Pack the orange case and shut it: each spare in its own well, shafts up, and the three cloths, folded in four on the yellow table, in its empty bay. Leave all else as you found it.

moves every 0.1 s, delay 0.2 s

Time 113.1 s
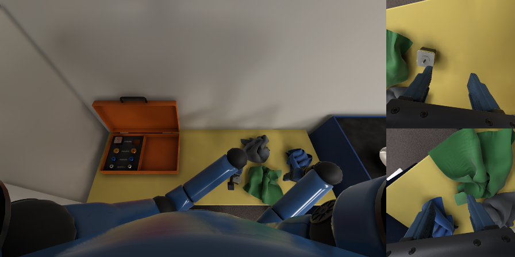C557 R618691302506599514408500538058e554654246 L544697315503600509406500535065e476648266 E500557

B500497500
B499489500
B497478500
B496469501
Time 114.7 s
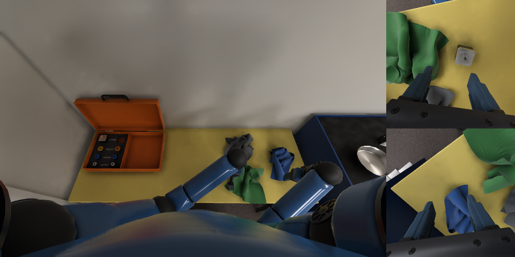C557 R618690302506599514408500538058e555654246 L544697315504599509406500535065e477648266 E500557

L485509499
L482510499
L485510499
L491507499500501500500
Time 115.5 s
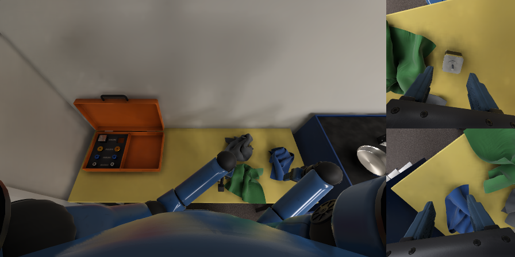C557 R618691302506599514408500538058e554654246 L536703314504600509407500537062e469650262 E500557

hold
hold
hold
L500500500
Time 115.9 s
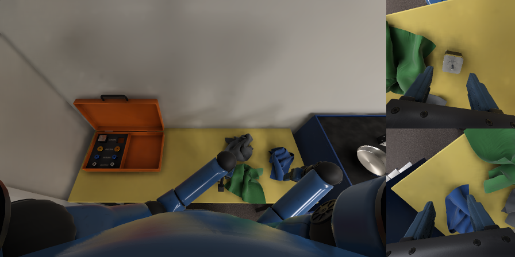C557 R618691302506599514408500538058e554654246 L536703314504600509407500537062e469650262 E500557

hold
L499500500
hold
hold
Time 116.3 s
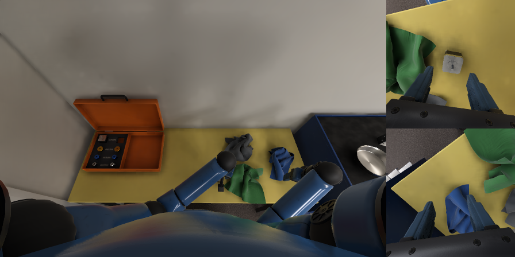C557 R618691302506599514408500538058e554654246 L536703314504600509407500537062e469650262 E500557

L499506500500500500497
L499513500500500500494
L499518500
L498520500
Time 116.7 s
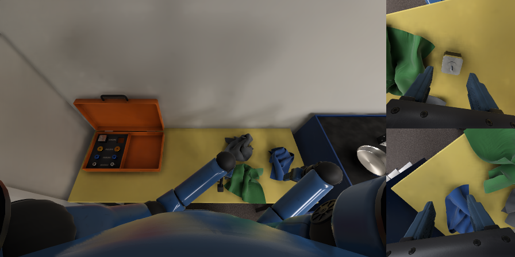C557 R618691302506599514408500538058e554654246 L535705314503600509407500537062e469650262 E500557

L498520500
L499518499
L500515499
L500511500
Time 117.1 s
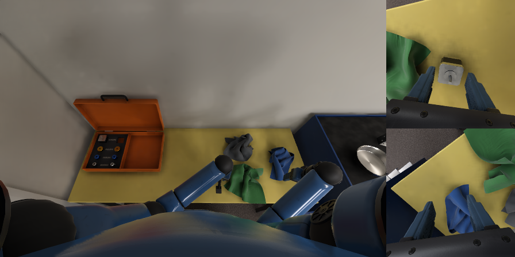C557 R618691302506599514408500538058e554654246 L535714314503600509407500536056e468650262 E500557

L500506500
hold
hold
L499500500500500500460
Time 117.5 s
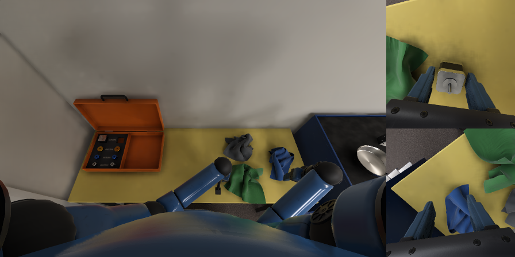C557 R618691302506599514408500538058e554654246 L535718314504600509407500537056e468650262 E500557

L499500500500500500460
L500499500500500500460
hold
L500500500500500500460
L500500500500500500490
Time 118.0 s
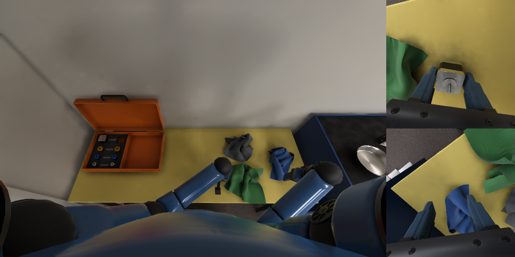C557 R618691302506599514408500538058e554654246 L535718314504600509407500537043e468650262 E500557

L500500500500500500490
L500500500500500500490
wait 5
L500493500
L500484500
L501474500
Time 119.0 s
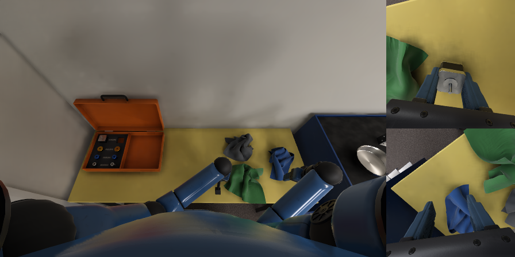C557 R618691302506599514408500538058e554654246 L534717314504600509407500537041e468650262 E500557

L500467500
L498463501
L494464502
L484473506500499501500
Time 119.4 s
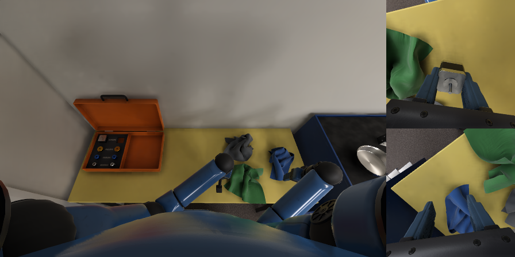C557 R618691302506599514408500538058e554654246 L534705314504600509407500537041e468651262 E500557

L473483510500497501500
L465492513500497500500
L461497515500497500500
L459499515500496500500
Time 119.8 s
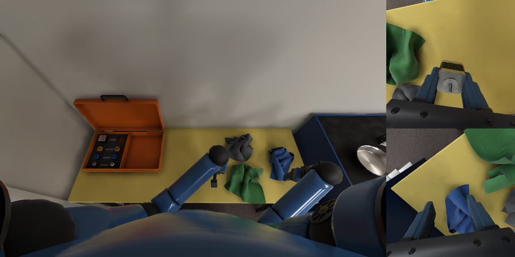C557 R618691302506599514408500538058e553654246 L526695317503600509406500534041e465651261 E500557

L459499515501497500500
L460499515501497501500
L460499515500497501500
L459499515500497501500
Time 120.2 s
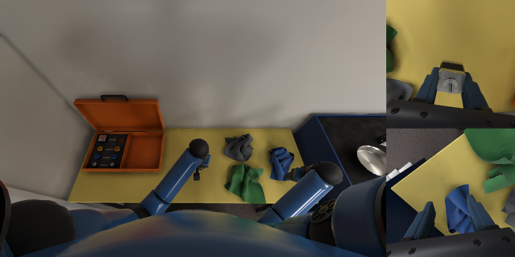C557 R618691302506599514408500538058e554654246 L508695324503599510405500530041e457653258 E500557

L459499516500496500500
L459498516500496500500
L459498515500497501500
L460499515501497501500
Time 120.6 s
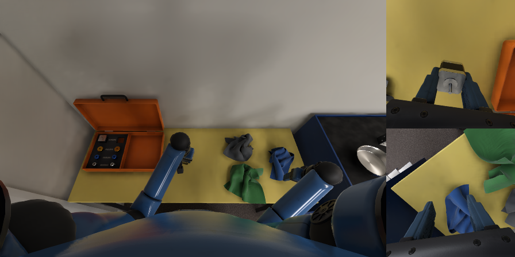C557 R618691302506599514408500538058e554654246 L489695331503600509403501524041e453653256 E500557

L460499516501497501500
L459498516500497501500
L459498516500497500500
L460499515500496500500
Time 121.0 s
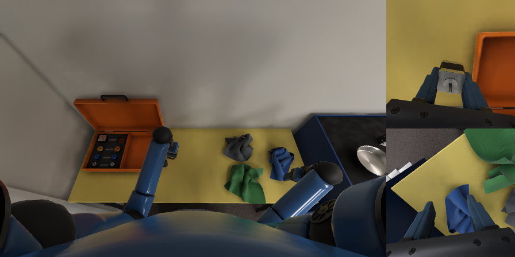C557 R618691302506599514408500538058e554654246 L471694338502600510402500520041e451653256 E500557

L460499515500496501500
L459498516501497501500
L459498516501497500500
L460498516500497500500
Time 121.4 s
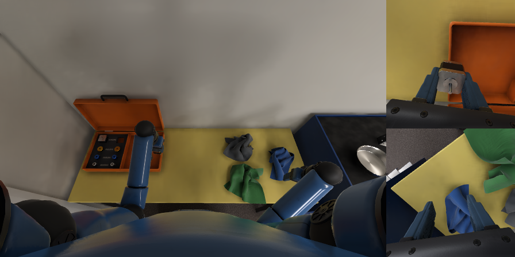C557 R618691302506599514408500538058e554654246 L453694345501600509401500515041e449653260 E500557

L460498516500497501500
L459498516500497501500
L459498515500496501500
L460498515500496500500
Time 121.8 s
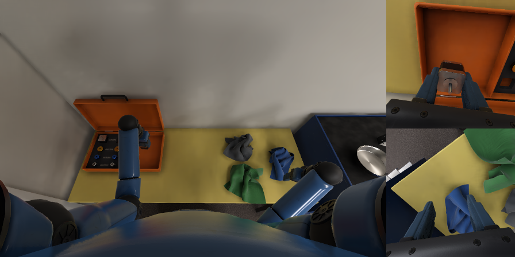C557 R618691302506599514408500538058e554654246 L435694351501600510401500510041e446652267 E500557

L460498515500497500500
L459498515501497501500
L460498515501497501500
L462499515500497500500
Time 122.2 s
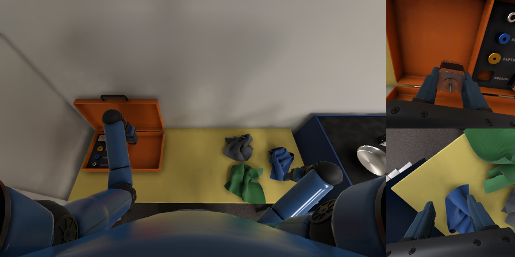C557 R618691302506599514408500538058e554654246 L419694357501600509400500506041e440649276 E500557

L465501514500497500500
L471505512
L478509510
L483513510
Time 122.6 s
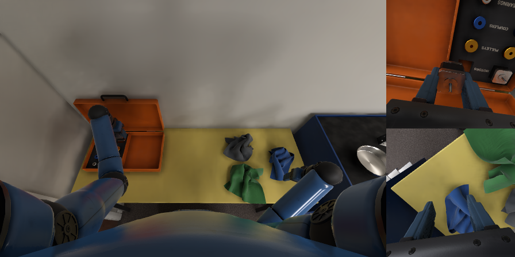C557 R618691302506599514408500538058e554654246 L401695364500600510400500501041e433644285 E500557

L486515509
L489513507
L492510506
L496504503
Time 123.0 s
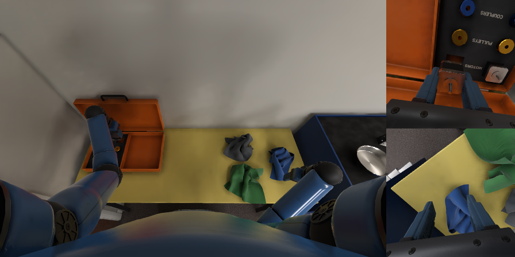C557 R618691302506599514408500538058e554654246 L393701369500600510400500501041e428640291 E500557

L499500500500499500500
hold
hold
hold
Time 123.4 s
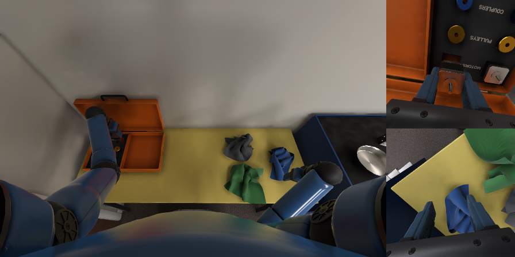C557 R618691302506599514408500538058e554654246 L391704370500600510400500500041e426638293 E500557

L500503500
L500506500
L500507500
L501507500
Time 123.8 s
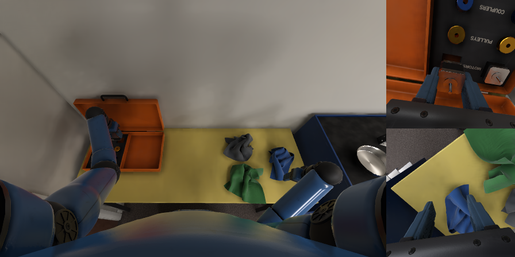C557 R618691302506599514408500538058e554654246 L390705370500600510400500500041e426638293 E500557

L501507500
L500507499
L500507499
L500506500
